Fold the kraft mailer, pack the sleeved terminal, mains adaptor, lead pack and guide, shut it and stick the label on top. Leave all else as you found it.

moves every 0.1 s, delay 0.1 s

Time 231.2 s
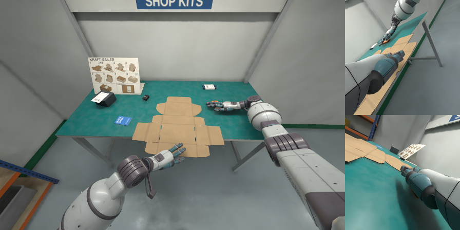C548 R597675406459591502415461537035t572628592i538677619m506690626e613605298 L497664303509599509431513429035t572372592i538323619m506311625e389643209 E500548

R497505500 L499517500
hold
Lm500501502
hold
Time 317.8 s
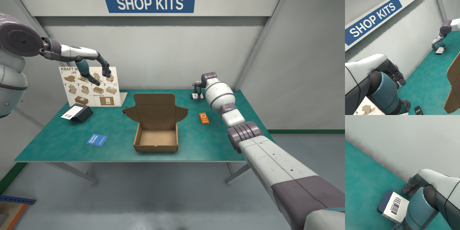C548 R558659450500600500497500600093t521501653i530615655m506614654e580606312 L421571372508598516458518411040t521472653i530412654m505411654e346579262 E500548

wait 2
R500502500
R500504500
hold
Rt501500500
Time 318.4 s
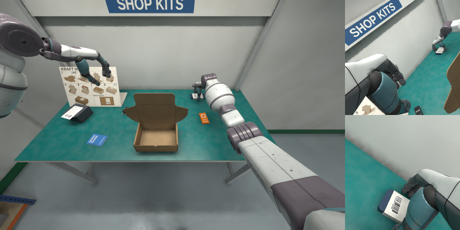C548 R558660451500600500497500600093t521501653i530615655m506614654e580607313 L421571372508598516458518411040t521472653i530412654m505411654e346579262 E500548

Rm500501501
hold
Rt501502500m500498500
R500503500t500505500i500497500m500495500
R500501500t500506500
Rt500506500i500497499m500495500
Rt500506500i500496500m500495500
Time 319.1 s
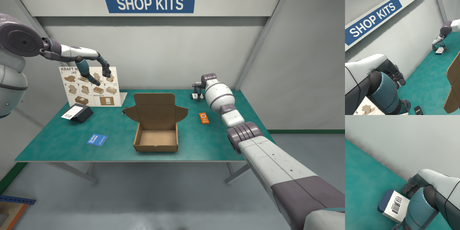C548 R558660451500600500497500600088t521504653i530612655m506612654e580607312 L421571372508598516458518411040t521472653i530412654m505411654e346579262 E500548

Rt500506500i500496500m500495500
Rt500506500i500494500m500495500
Rt500506500m500495500
Rt500506500i500495500m500495500
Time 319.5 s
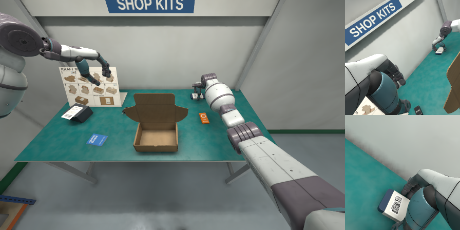C548 R558660451500600500497500600077t521509653i529606655m506606654e580607313 L421571372508598516458518411040t521472653i530412654m505411654e346579262 E500548

Ri500495500m500495500
Rt500505500i500495500m500495500
Rt500505500i500495500m500495500
Ri500495500m500499500
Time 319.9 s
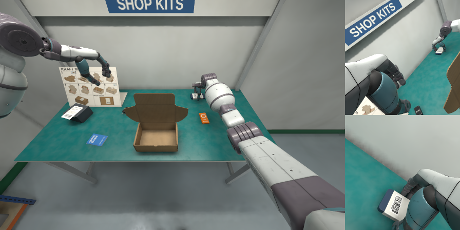C548 R558660451500600500497500600068t521513653i529601654m506600654e580606313 L421571372508598516458518411040t521472653i530412654m505411654e346579262 E500548

Rt501505500i500495500m500501500
Rt501500500i500495500
Rt501502500i500499500m500499500
Rt501507500i500496500m500497500
Rt501512499i500494499m500495499
Rt501513499i500493499
Rt501513499i500492499m500495499
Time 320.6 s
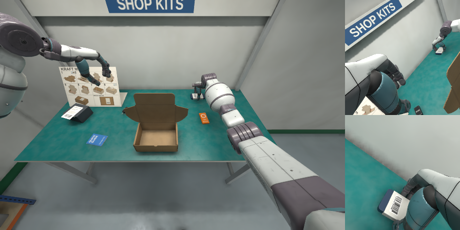C548 R558660451500600500497500600063t521515653i529598654m506599654e580607313 L421571372508598516458518411040t521472653i530412654m505411654e346579262 E500548

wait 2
R500490500
R500477499
R499462497501498500500
R498453494500495500500
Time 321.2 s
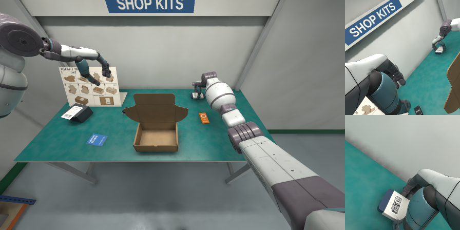C548 R558656450500600500497500600063t521515653i529598654m506598654e581606312 L421571372508598516458517411040t521472653i530412654m505411654e346579261 E500548

R498447491500494500500e516490502
R497444490500493501500
R497445486499492500500
R495446483499492500500
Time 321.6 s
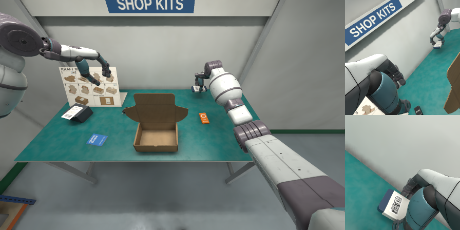C548 R557632447500600501488499599063t521515653i529598654m506598654e588602313 L421571372508598516458518411040t521472653i530412654m505412654e346579262 E500548

R493449477499492500500
R491451471499491501500
R490454466499491501500
R489456464499491500500
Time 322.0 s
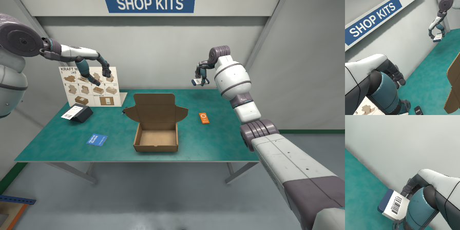C548 R555613438500600501477499597063t521515653i529598654m506598654e592601312 L421571372508598516458518411040t521472653i530412654m505411654e346579261 E500548

R486462460499491500500
R484466457498491500500t499513499
R483470454498491500500
R482470453499491500500
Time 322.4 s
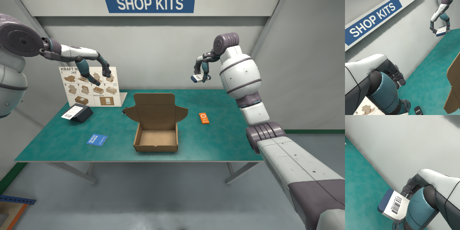C548 R550597422501600501465499594063t521515653i529598654m506598654e597602309 L421571372508598516458518411040t521472653i530412654m505411654e346579262 E500548

R481474451499491501500
R479478451498490501500
R477482450498490500500
R476482450498491500500e504502497
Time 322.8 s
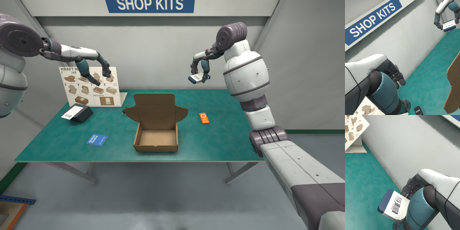C548 R542586402500600502453499588063t520516653i529598654m506599654e600605306 L421571372508598516458518411040t521472653i530412654m505411654e346579262 E500548

R475485450498491500500e518493496
R474487450498490500500e529483497
R474490450498490501500e530480497
R472492450498490501500e520485499
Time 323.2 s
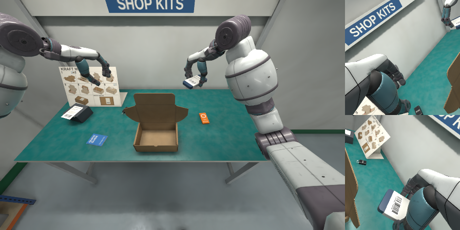C548 R531579381501600501442500581063t520516653i529598654m506599654e607602304 L421571372508598516458518411040t521472653i530412654m505411654e347579261 E500548

R469494451498490501500e508491501
R467494452499489501500t502513499e507488503
R465497454499488501500e501491505
R463501456498488501500
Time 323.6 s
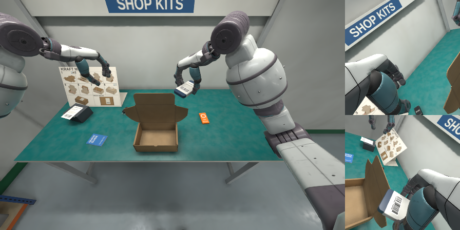C548 R519576360501600501430500572063t520516653i529598654m506599654e613597304 L421571372508598516458518411040t521472653i530412654m505411654e346579262 E500548

R460505459498487501500
R457508462499485500500
R456514468499484500500
R455520475499483501500
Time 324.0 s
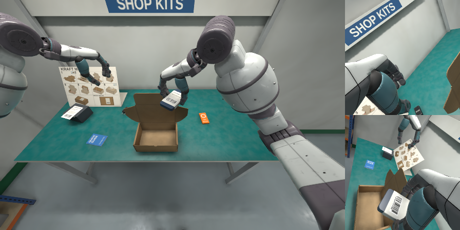C548 R502578343501600501418500557063t521516653i529598654m506599654e606598308 L421571372507598516458517411040t521472653i530412654m505411654e346579262 E500548

R458529485499482501500
R462537494499482501500
R469545503499483501500
R476550508500484501500
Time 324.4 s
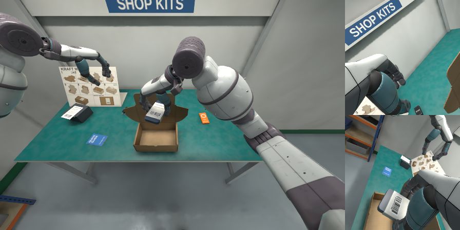C548 R485589336501600500406501535063t521516653i529598654m506599654e596604309 L421571372507598516458517411040t521472653i530412654m505411654e346579262 E500548

R483554511500486501500
R488555511500487501500
R493557509500489501500
R496556507500490501500
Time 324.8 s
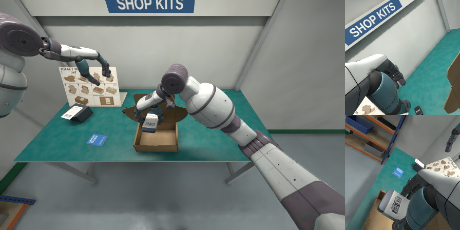C548 R476614340500600500401500512063t521516653i529598654m506599654e593615301 L421571372507598516458517411040t521472653i530412654m505411654e346579262 E500548

R498553506500493500500
R498548505501495500500
R499542504
R500537503t500513499
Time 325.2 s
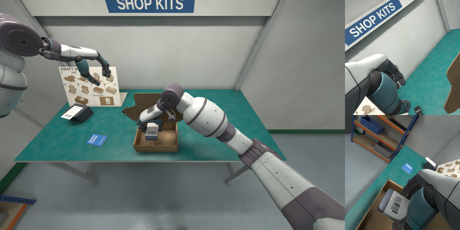C548 R475633342500600500400500502063t521516653i529598654m506599654e593620297 L421571372507598516458517411040t521472653i530412654m505411654e346579262 E500548

R501534502
R501533502
R500531502
R500527501
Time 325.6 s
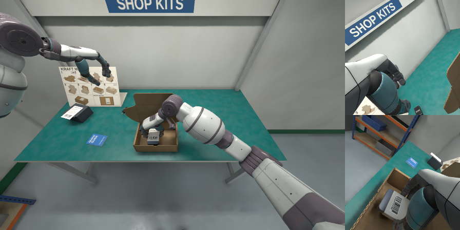C548 R475649343500600500400500502063t521516653i529598654m506599654e594624291 L421571372508598516458518411040t521472653i530412654m505411654e346579262 E500548

R500521501
R500516500
R500508500
hold
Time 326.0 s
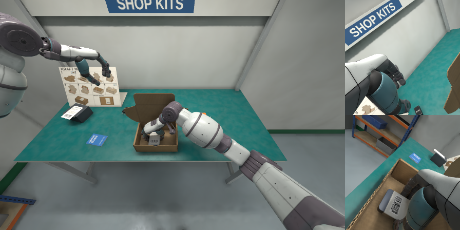C548 R475658344500600500400500502062t521515653i530598654m506598654e594627288 L421571372508598516458518411040t521472653i530412654m505411654e346579262 E500548

hold
hold
R500503500t500510500i500495500m500497500
R500501500t500503500i500498500m500499500
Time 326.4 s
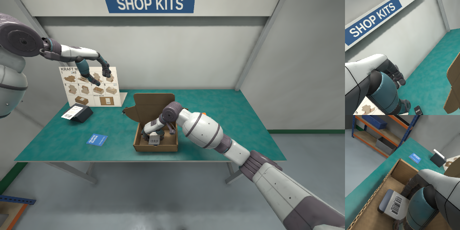C548 R475658344500600500400500502063t521515653i529598654m506598654e594627289 L421571372508598516458517411040t521472653i530412654m505411654e346579262 E500548

R500500500500499500500t500499500i500501500m500501500
hold
Ri500501500m500501500
Rt500499500i500501500m500501500
Rt500497500i500503500m500503500
Rt500494500i500507500m500507500
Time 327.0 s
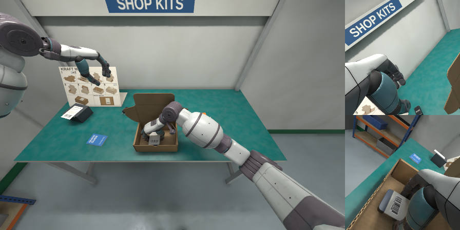C548 R475658343500600500400500501067t521513653i529600654m506600654e594627289 L421571372508598516458518411040t521472653i530412654m505411654e346579262 E500548

Rt501496500i500508500m500506500
Rt501499500i500507500m500505500
R500497500i500501500 L500500500500501500500t501502500i500499500m500499500
R500481499 L500501502500508501500t501505500i500495500m500495500
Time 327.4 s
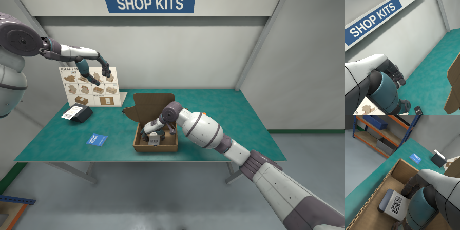C548 R475657343500600500400500501078t521509653i529608654m506607654e594627289 L421571372508598516458518411041t521472653i530412654m505411654e346579262 E500548

R500463498i500498500m500500501 L499502506499515502500t500508500i500492500m500492500
R500453498m500499500 L498504510499519502500t500510500i500490500m500490500
R500454497 L498507515498519502500t500508500i500492500m500492500
R501452497499503500500 L498511520498519503500
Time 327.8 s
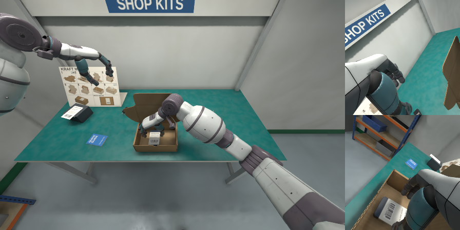C548 R475642343500600501400500501077t521510653i529606654m506607654e594623293 L421572375508599513439516422059t521481653i530402654m505402654e348580265 E500548

R504450495500505500500 L498513524499519503500
R510449493500509501500 L497518527499519503500
R517450490501512502500 L496521530499519503500
R527454488501514502500 L496524533499519503500
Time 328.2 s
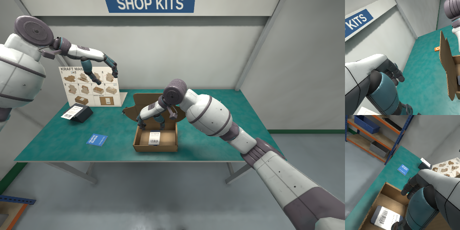C548 R478621340499600501401499511076t521510653i529606654m506606654e596617298 L420579385508599509420512442065t521484653i530399654m505399654e355582275 E500548

R535458487501514502500e526492492 L497527535499519503500
R542464490500513502500e531492488 L497530536499518503500
R546469492500512502500e535490486 L497531535499518503500
R550473496500512501500e539488484 L496533534499519503500
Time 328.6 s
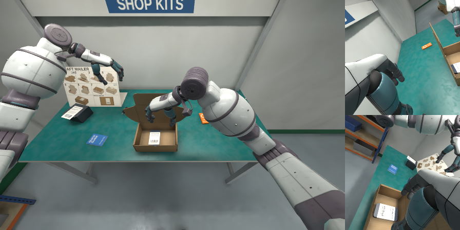C548 R493604336496600504405495531076t521510653i529606654m506606654e606614295 L418591399507600505406508466065t521484653i530399654m505399654e366583290 E500548

R551475499501511501500e539486483 L497534532499519504500
R552476503501510501500e539485481 L497535529499519504500
R553478506500510501500 L497538525499519504500
R553478509500510501500 L497540521500518504500
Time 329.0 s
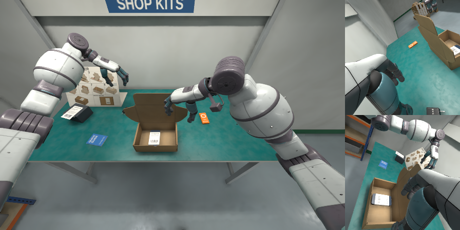C548 R514593335494600506411492545076t521510653i529606654m506606654e623608287 L417605412505600502400505494065t521484653i530399654m505399654e380579305 E500548

R552480511500510501500 L498543516500518504500
R551481514500510501500 L499548511499518504500
R551481517501509501500 L499549507499517504500
R551482520501509501500e525485479 L500533504500511503500
